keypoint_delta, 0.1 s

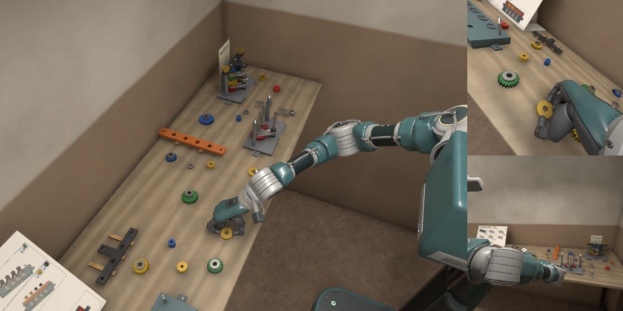R -23 926 518, -2 98 -21, -100 -1 6, 18, tips 18 23 107, 17 69 108, 7 43 67, -10 40 60, -21 40 54. Base. Camera 924, 0 74 67, 100 0 0

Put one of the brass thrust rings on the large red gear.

R500491500486500501516500500t500508497i501490497m500500497r500500499l500501498 B500500500
